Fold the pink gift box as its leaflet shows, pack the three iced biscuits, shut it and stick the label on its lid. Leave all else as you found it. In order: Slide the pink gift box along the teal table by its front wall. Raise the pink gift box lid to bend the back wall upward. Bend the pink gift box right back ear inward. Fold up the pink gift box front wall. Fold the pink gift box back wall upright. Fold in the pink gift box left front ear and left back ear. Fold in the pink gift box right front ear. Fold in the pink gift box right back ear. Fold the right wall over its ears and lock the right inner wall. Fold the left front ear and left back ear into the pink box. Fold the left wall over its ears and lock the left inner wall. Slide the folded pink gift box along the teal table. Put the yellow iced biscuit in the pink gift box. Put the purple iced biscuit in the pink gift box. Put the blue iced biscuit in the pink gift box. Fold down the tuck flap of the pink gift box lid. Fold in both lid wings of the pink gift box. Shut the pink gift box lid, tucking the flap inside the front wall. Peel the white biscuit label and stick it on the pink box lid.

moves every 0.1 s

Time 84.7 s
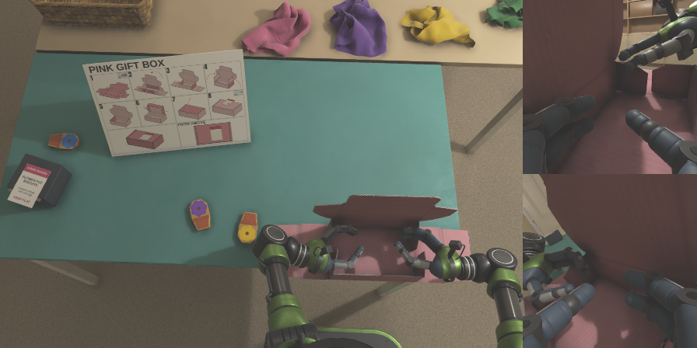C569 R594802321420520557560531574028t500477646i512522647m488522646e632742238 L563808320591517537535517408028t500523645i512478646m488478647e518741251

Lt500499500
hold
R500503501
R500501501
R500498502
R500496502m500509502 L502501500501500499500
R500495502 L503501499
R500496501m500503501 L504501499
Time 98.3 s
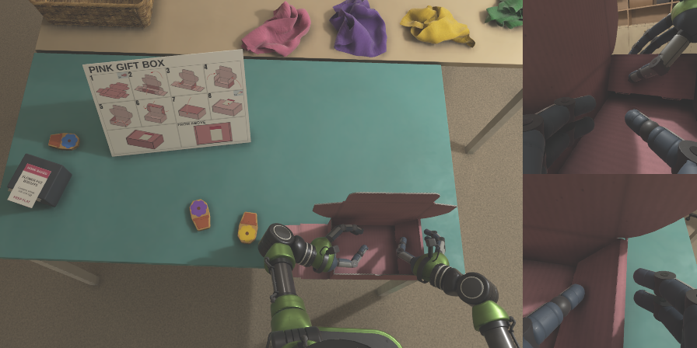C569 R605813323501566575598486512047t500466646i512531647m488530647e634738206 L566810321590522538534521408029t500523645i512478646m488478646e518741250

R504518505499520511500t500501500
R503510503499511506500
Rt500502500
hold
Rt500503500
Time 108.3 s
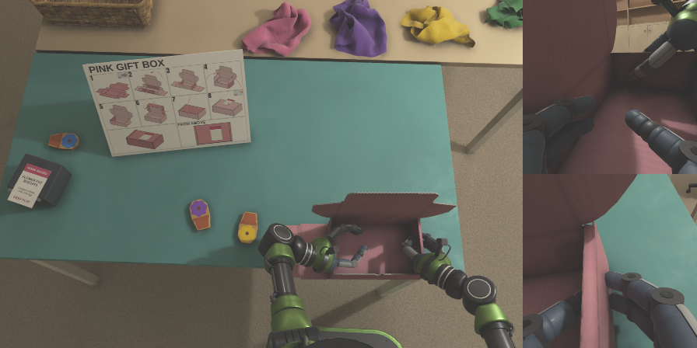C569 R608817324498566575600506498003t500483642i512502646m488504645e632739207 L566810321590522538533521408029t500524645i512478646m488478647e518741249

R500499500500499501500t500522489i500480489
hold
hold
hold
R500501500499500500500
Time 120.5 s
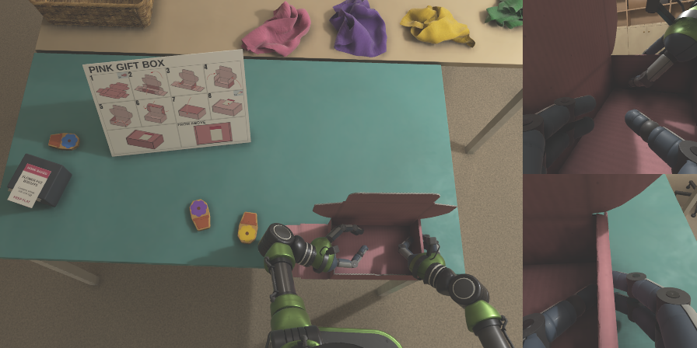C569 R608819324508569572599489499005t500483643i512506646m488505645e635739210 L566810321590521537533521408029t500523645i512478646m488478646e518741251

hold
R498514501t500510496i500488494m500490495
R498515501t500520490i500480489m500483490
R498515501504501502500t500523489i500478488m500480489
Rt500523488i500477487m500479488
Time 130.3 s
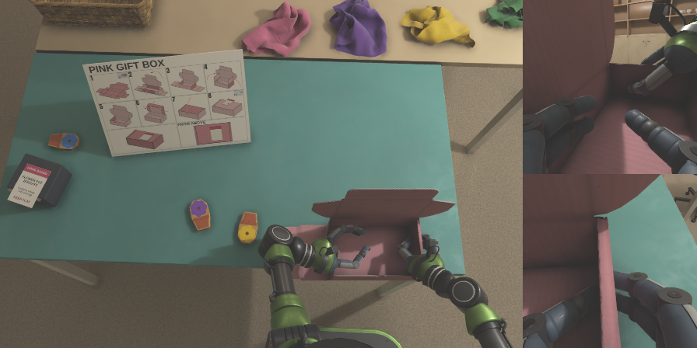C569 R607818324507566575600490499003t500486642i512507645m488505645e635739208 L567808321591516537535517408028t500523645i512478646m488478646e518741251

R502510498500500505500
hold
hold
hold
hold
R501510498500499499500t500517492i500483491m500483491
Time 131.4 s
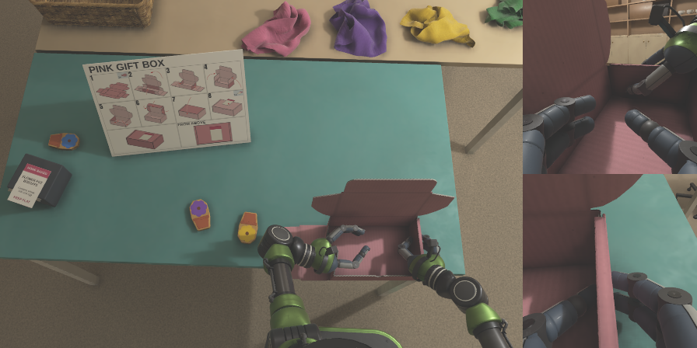C569 R607819324507567574600492498005t500484643i512507646m488506646e635739208 L566808320591516537535517408028t500523645i512478646m488478646e518741251

Rt500503499i500495498m500495498
R500512499t500503499
Rt500502499i500496498m500496498
Rt500502500
hold
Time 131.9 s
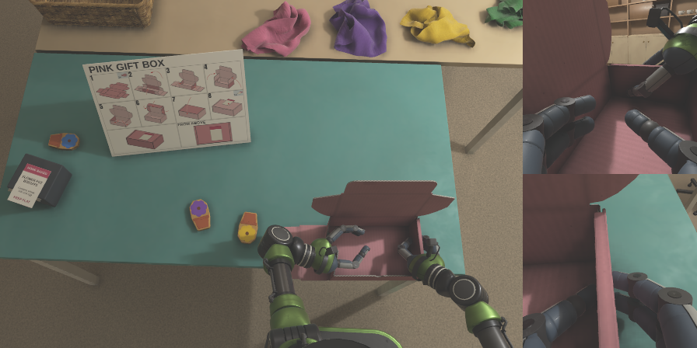C569 R607820324507569572600491498006t500483643i512507646m488506646e635739209 L566808320591516537535517408028t500523645i512478646m488478646e518741251

Ri500496499m500497499
hold
hold
Rt500509496i500491496m500491496 L499493500t500505500i500495500m500495500
Rt500519491i500483492m500484492 L497487499
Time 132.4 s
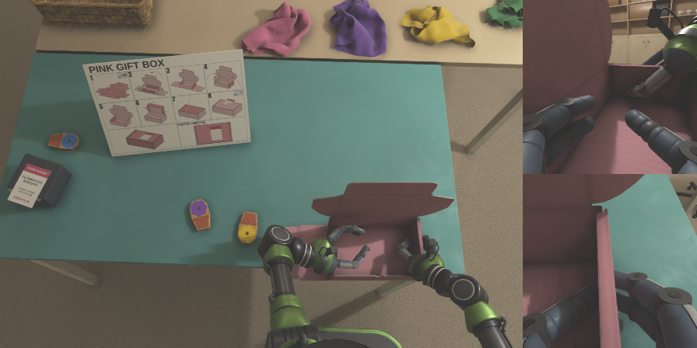C569 R607820324508569572599490499006t500484644i512507646m488505646e635739209 L566807320591516537535517408030t500524645i512477646m488477647e518741250

Rt500525486i500478488m500479488 L490483497505496501500m500495500
Rt500524487 L482484495508493503500
R500510499504501502500t500524487i500478488 L472487495507492503500i500499500
L465490495502494503500
L459494496497498504500
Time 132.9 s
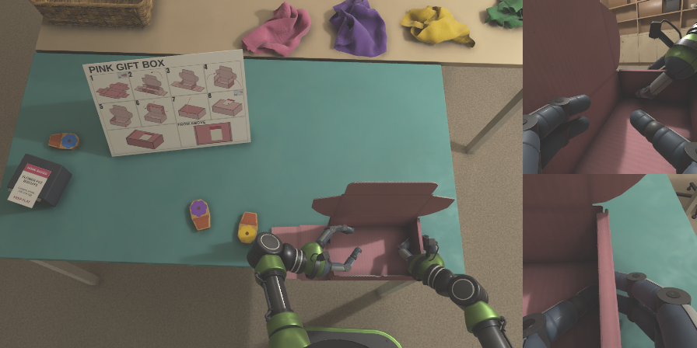C569 R607820324508568572599489500003t500485643i512506646m488504645e635739209 L557801318588516545541524412039t500528645i512473647m488473647e520742238

Rm500480489 L455497495494501508500
L454501495494500515500
L457505494496498519500
L471505495498497516500
hold
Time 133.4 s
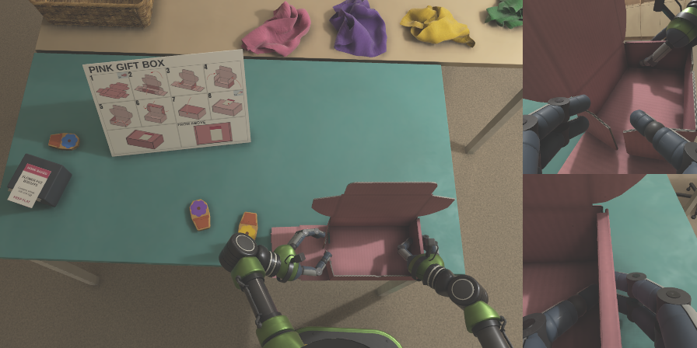C569 R607820324508569572599489500003t500485643i512506646m488504645e635739209 L539802316582535546538526411039t500528645i512473647m488473647e521742235

hold
L500501502499500501500
L501501502
hold
L501502501t500504500i500495500m500496500
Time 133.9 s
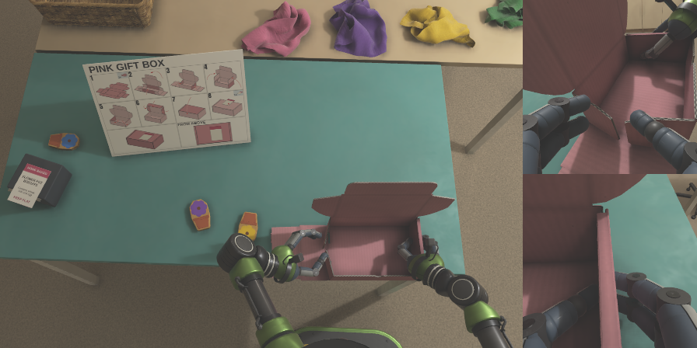C569 R607820324508568572599488500003t500485643i512506646m488504645e635739209 L537802315580538546538527411039t500528645i512473647m488473647e521742235

L497511501498503504500t500513500i500487500m500487500
L493521502497507507500t500519500i500481500m500481500
L494529504494510505500
L499531505492512501500
L507526505491512498500
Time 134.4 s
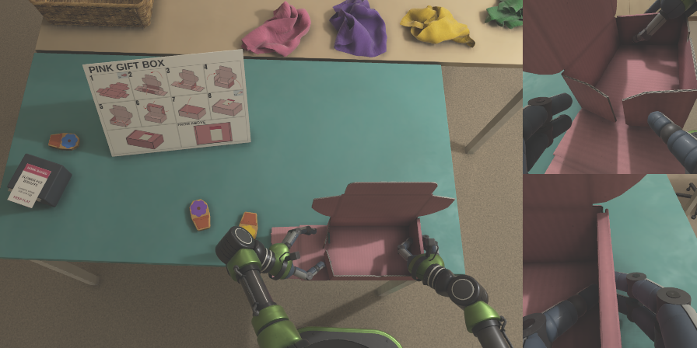C569 R607820324508568572599489500003t500485643i512506646m488504645e635739209 L536811316583544535528523407075t500547645i512455647m488455647e517742244

L515519504492512496500
L524511503493513495500
L531506502494514495500
L536503501494514496500
L538502500495512496500
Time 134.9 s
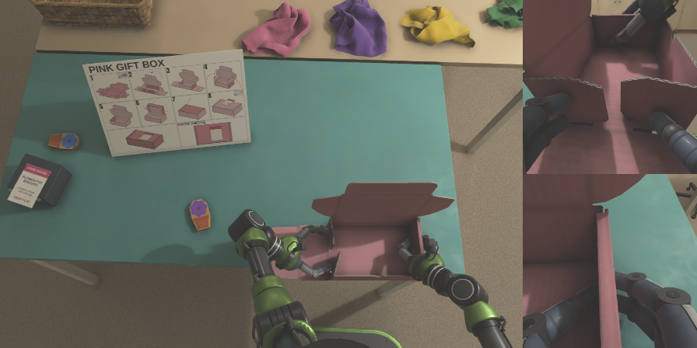C569 R607820324508569572599489500003t500485643i512506646m488504645e635739209 L545816316590540514510512401077t500548645i512453646m488453647e513738261

L538501498
L536501497
L530500496499501500500
L523500497
L514500499
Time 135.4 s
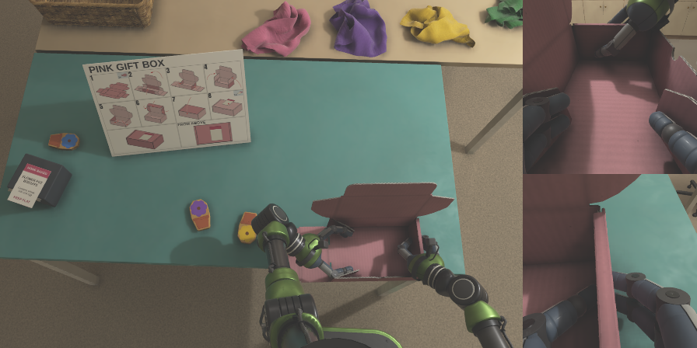C569 R607820324507569572600491499003t500484643i512505645m488504645e635739209 L559816315592539506503509400077t500547645i512454647m488453647e516738264

R500509499
L503501504
L497501507t500501500
L484500507
L468499505501498501500
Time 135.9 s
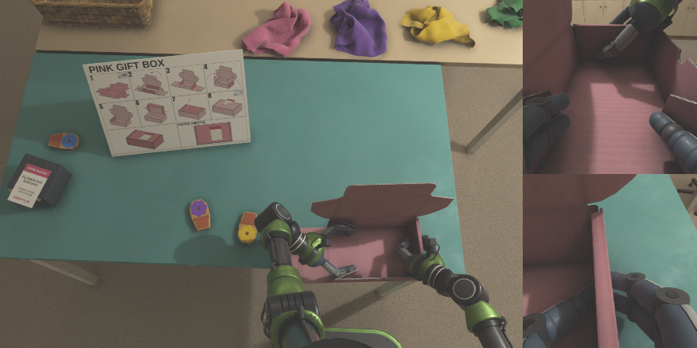C569 R607820324507569572600492499003t500484643i512505645m488504645e635739209 L559816317592539506503509400077t500547645i512454647m488454647e516737266

L454497501504492503500
L445495498509486506500
L442494492514485506500
L441494488517487505500
L444495479516487504500
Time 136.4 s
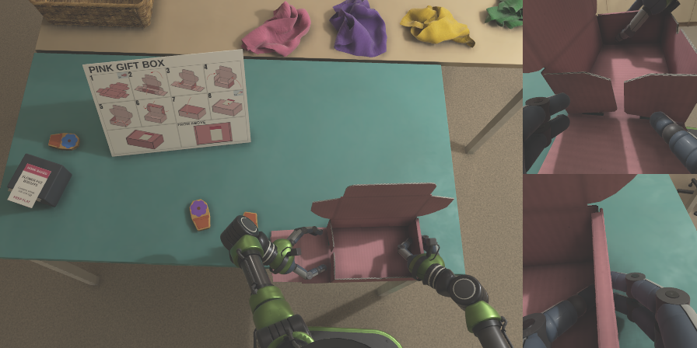C569 R607820324507569572600491499003t500484643i512505645m488504645e635739209 L536814315587541526518523404078t500548645i512454647m488453647e514740251

L451496474514486503500
L468498478509488502500
L485499488
hold
hold
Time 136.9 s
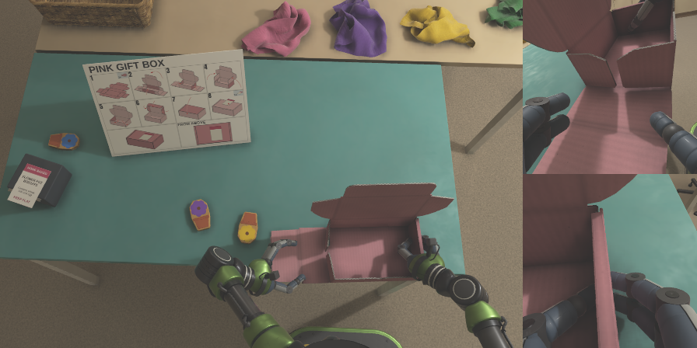C569 R607820324507569572600491499003t500484643i512505645m488504645e635739209 L523813308581539543530536411078t500548645i512454647m488453647e517742240

hold
hold
hold
L501500502
hold
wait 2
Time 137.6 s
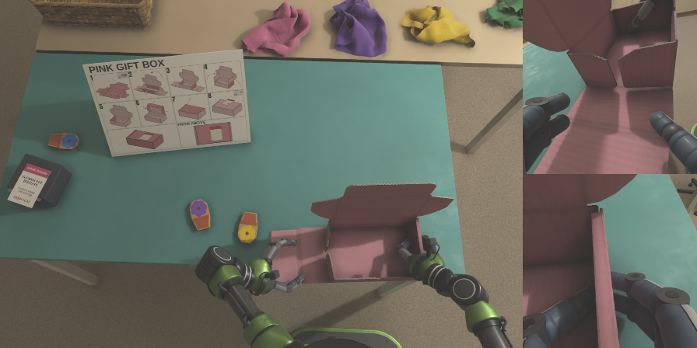C569 R607820324507569572600491499003t500484643i512505645m488504645e635739209 L523813309581539543530536411078t500548645i512454647m488453647e517742241

L516501508495503500500t500504500i500496500m500496500
L531503515490506499500t500509500i500491500m500491500
L544505519486508498500i500491500
L546507516484508497500
L544506511487510496500
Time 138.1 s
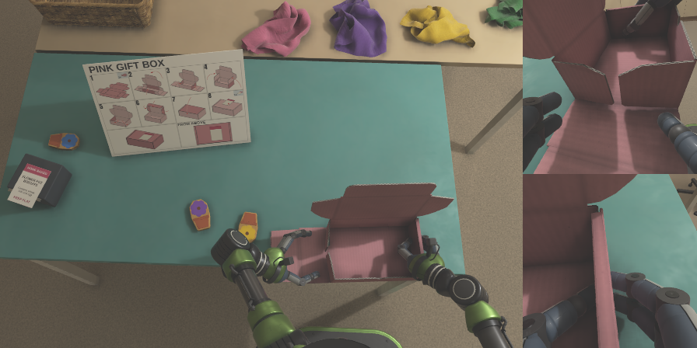C569 R607820324507569572600491499003t500484643i512505645m488504645e635739209 L535815313585543531523523405094t500556645i512445647m488445647e515741247

L541505507490512495500
L540504504493514494500
L540502503493513494500
L540501502495509496500
L537501500
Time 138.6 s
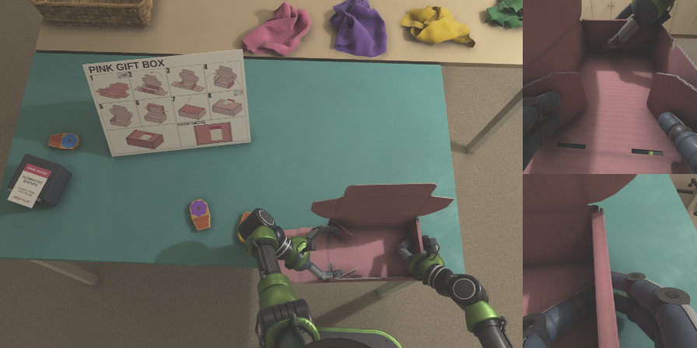C569 R607820324507569572600491499003t500485643i512505645m488504645e635739209 L552816315592539510507509401095t500556645i512444647m488445647e514738262

L531501499
L524500499
L515500500t500501500
hold
L502500500m500499500
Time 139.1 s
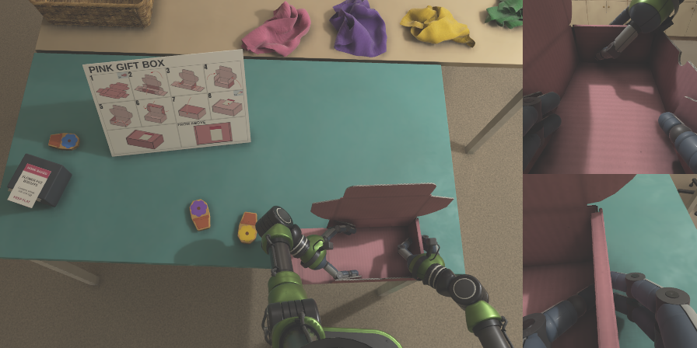C569 R607820324506569572600492499003t500484643i512505645m488504645e635739209 L561816315592538508505509401095t500557646i512444647m488445647e517738262

L496500500t500501500
L482500501
L466499501501498501500
L451497501504492504500
L444495498509486507500
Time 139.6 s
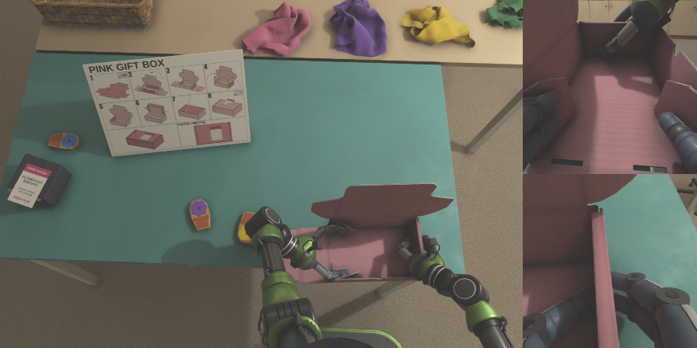C569 R607820324507569572600492499003t500484643i512505645m488504645e635739209 L552816315591539512508510401095t500557646i512445647m488444647e515738261

L441494493514485507500
L442494488517487505500
L445495479516487503500
L452497473513486503500t500499500
L468498477509489502500
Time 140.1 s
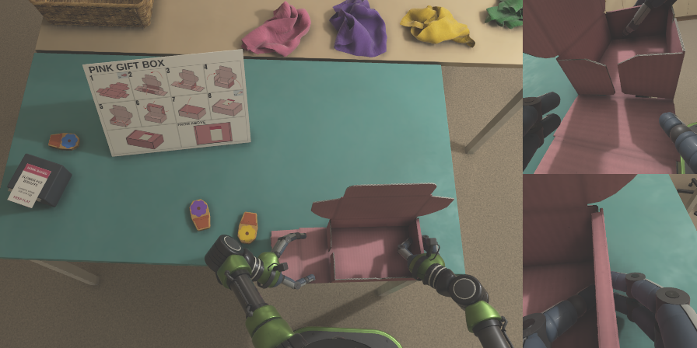C569 R607820324507569572600492499003t500485643i512505645m488504645e635739209 L527814309583540539527531409096t500557646i512444647m488444647e516742242

hold
L496499497
L500500500500499500500
hold
hold
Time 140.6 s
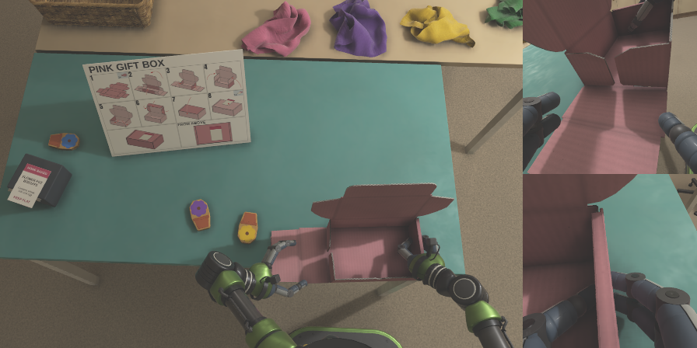C569 R607820324507569572600492499003t500484643i512505645m488504645e635739209 L523813306580539545532536412096t500557646i512444647m488444647e519742238

L486504494504494502500t500496500i500504500m500504500
L472508487510487503500t500488500i500512500m500512500
L463513476516481504500t500488500i500512500
L465516469519478504500t500488500i500512500m500512500
L475522471519477505500t500488500i500512500m500512500
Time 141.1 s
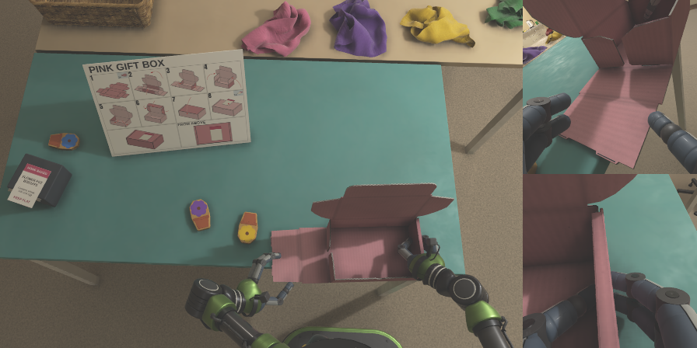C569 R607820324507569572600492499003t500485643i512505645m488504645e635739209 L512817300569533564546549426072t500545646i512456647m488456647e523742234

L485526478518476505500t500488500i500512500m500512500
L493524491515478504500t500499500i500501500m500501500
L497518503513479503500t500491498i500507499m500507499
L501510513511481500500t500496500i500503500m500504500
L503503516509482496500t500491498i500507499m500507499
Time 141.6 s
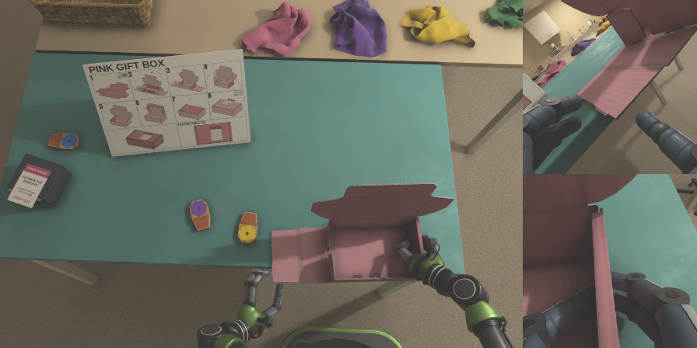C569 R607820324507569572600492499003t500484643i512505645m488504645e635739209 L507825297543517589562566457049t500532645i512467646m488467646e528741233

L501493514501486485500t500481495i500516497m500516497
L498484509493490474500t500497500i500503500m500503500
L499475508487494466500t500505502i500498501m500498501
L503470510485497464500t500512504
L511466514486499467500t500510502
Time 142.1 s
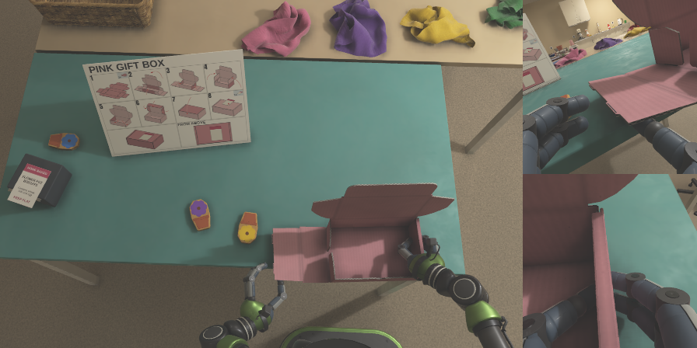C569 R607820324507569572600492499003t500485643i512505645m488504645e635739209 L507818302533513593587535464042t500529645i512471646m488471646e528742233

L518462516489502473500
L527460519492506482500t500504500
L533459521494510491500t500502500
L541462524495515498500t500501500
L545465526494518503500t500499500
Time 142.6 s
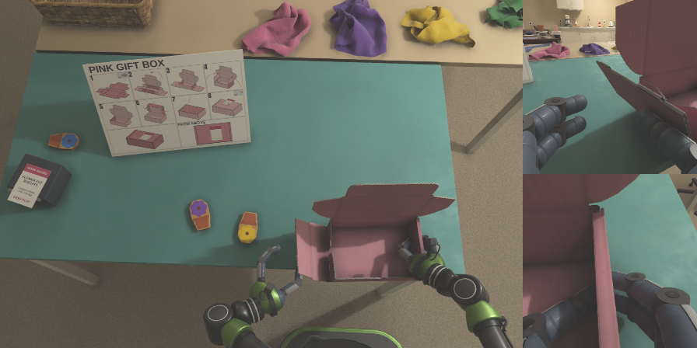C569 R607820324507569572600492499003t500485643i512505645m488504645e635739209 L518801309546516587588508453049t500535646i512470647m488470647e533741226

L548471526490520508500
L547477523487519511500t500498500
L534486515490514509500
Lt500498499
hold
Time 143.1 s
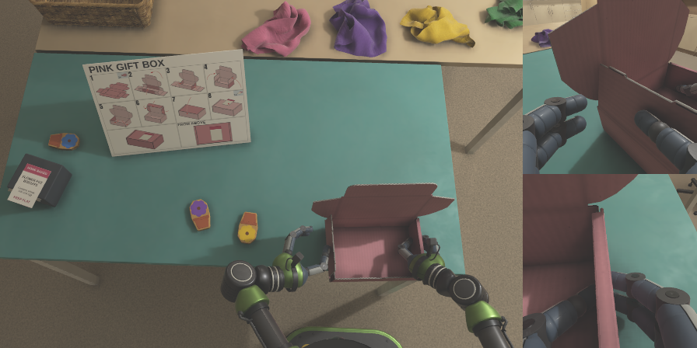C569 R607820324507569572600492499003t500485643i512505645m488504645e635739209 L535792317562534571573509432046t500532646i512470647m488470647e529740221

L501500501
hold
L503500502499501500500
L517499504492504506500
L532499506485507512500t500501501
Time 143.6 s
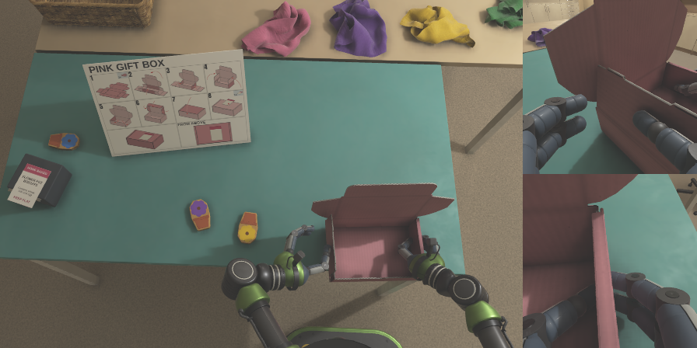C569 R607820324507569572600491498003t500485643i512505645m488504645e635739209 L537792317563536569572508431044t500531645i512470647m488470647e529740221

L539501507481506518500
L537505507482502521500
L531511507486494522500
L525517507492486520500
L517522507499477517500t500503501
